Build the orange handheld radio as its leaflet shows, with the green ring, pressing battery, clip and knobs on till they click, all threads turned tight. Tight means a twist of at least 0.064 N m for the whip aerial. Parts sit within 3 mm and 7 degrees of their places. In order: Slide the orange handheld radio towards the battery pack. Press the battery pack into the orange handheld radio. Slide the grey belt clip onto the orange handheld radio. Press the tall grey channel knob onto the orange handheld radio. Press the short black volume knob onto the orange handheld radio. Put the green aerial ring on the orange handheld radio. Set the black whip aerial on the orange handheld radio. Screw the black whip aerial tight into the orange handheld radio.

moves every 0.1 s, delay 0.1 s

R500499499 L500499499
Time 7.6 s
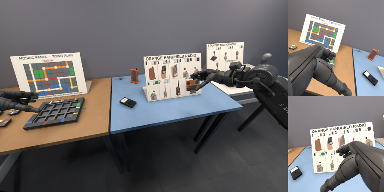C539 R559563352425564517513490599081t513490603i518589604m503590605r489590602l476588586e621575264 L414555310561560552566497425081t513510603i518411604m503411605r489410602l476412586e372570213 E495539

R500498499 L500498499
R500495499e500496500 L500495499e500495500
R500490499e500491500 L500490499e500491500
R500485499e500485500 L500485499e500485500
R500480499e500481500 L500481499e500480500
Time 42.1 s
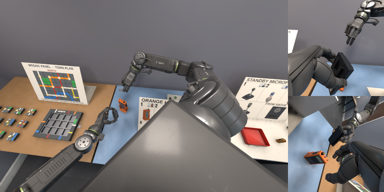C557 R475631350469594516455500411041t513513605i520566605m505566606r492534555l482533550e563585333 L456642309565559548536533412051t513491605i520428605m505428605r492466548l482466544e400598207 E455557

L498501520492468481500
L500503522493467482500
L504507526494467483500
L507510529495468485500t503477496m499513498r500499499l500499499
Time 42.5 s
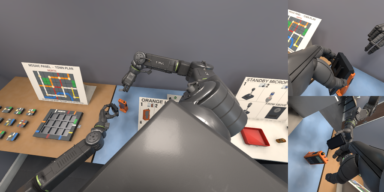C557 R475631350469594516455501411041t513513605i520566605m505566606r492534555l482533550e563585333 L454643318555550567572511432051t512491605i520428605m505428605r492466548l482466544e404601214 E455557

L510513529497477490500
L511514527
L508510518
hold
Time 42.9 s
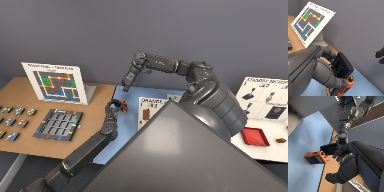C557 R475631350469594516455500411041t513513605i520566605m505566606r492534555l482533550e562585333 L457648328543547577587499452051t514491605i519428605m504428605r492465547l482465543e416609223 E455557

R500499498
hold
hold
Lt501476496m500512498r499499500
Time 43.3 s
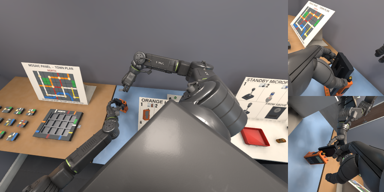C557 R475631350469594516455501411041t513513605i520566605m505566606r492534555l482533550e563585333 L458648330543547577588500452051t514491605i519428605m504428605r492465547l482465543e419610225 E455557

hold
L500499499
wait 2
R500499498 L501502502503499499500t501473494i500514499m500514497
L502506505505498499500t501470493i500515499m500516497
R500500498 L503509505t501469493
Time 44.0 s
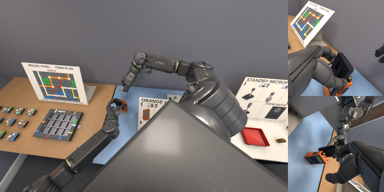C557 R475631350469594516455500411041t513513605i520566605m505566606r492534555l482533550e562585333 L458649330543546578588500452050t513491605i520428605m505428605r491464547l482465543e419610225 E455557

L502509502i499515499
L501510499501500500500
L500511498
L500516497
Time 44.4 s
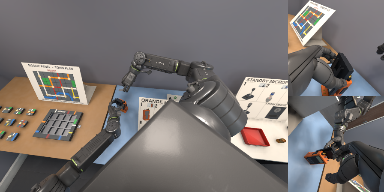C557 R475632350469594516455500411041t513513605i520566605m505566606r492534555l482533550e562585333 L458653332542543580588501453050t511491605i520428605m505428605r491464547l482465543e424612225 E455557

L500520498t504469493
L500524498e511503504
L500524498
L500519498
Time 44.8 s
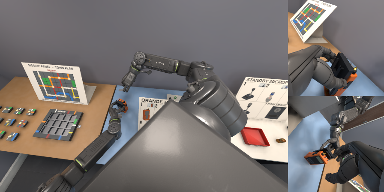C557 R475632350469594516455500411041t513513605i520566605m505566606r492534555l482533550e562585333 L458659332542543580588501453050t512491605i520428605m505428605r491464547l482465543e427614226 E455557

L499513498
L500508498
L500507498
L500509498
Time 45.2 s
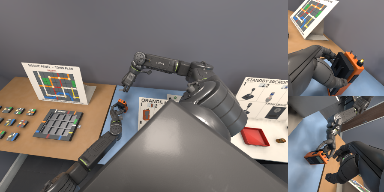C557 R475632350469594516455500411041t513513605i520566605m505566606r492534555l482533550e562585333 L458665332542543580588501453050t514491605i520428605m505428605r491464547l482465543e429615227 E455557

R500499499 L500510499
L500510499
hold
L500507499
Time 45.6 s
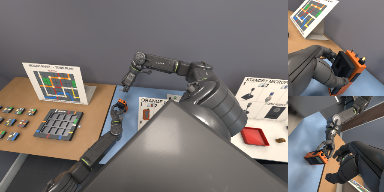C557 R474632351469594516455501411041t513513605i520566605m505566606r492534555l482533550e562585334 L458666332542542580588502453050t518490605i522427605m506428605r491464547l482465543e431615228 E455557

hold
hold
L501503499t497476496i498512500m499512498
L501500499t499492499i499504500m500504499
L501499499t500501500i500499500m500499500
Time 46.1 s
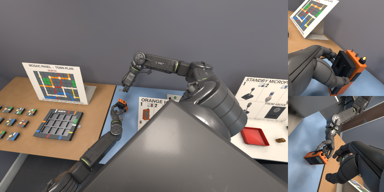C557 R474632351469594516455501411041t513513605i520566605m505566606r492534555l482533550e562585334 L458666332542542580588502453050t519490605i522427605m507428605r491464547l482465543e431615228 E455557

Lt500501500i500499500
Lt500502500i500498500m499499500
L500498497t500502500i500498500m500498500
L496494489t499506500i500495500m500495500r500501501l500501501
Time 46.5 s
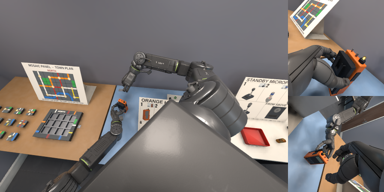C557 R475632350469594516455500411041t513513605i520566605m505566606r492534555l482533550e562585333 L458666331542543580588501453055t519493605i522425605m507426605r491464547l482465543e430615226 E455557

L491490482t497510500i499491500m499490500r500501504
L489488477t496508500i498494500m499493500r500501503l500502504
L489488477t496504500i498499500m499498500r500501505l500501503
L493492484t497500500i499503500m499502500r500501504l501502503
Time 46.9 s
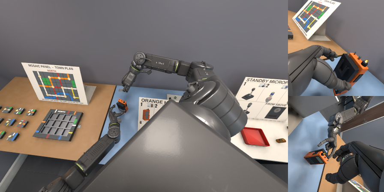C557 R475632350469594516455500411041t513513605i520566605m505566606r492534555l482533550e562585333 L456664327542544580588501453072t516502605i521417606m506417605r491465550l482466544e426615222 E455557

Lr500501504l501501502
L500498498r500500502l501501502
L500499499t499500500e497498503
Lr500500501l500500501
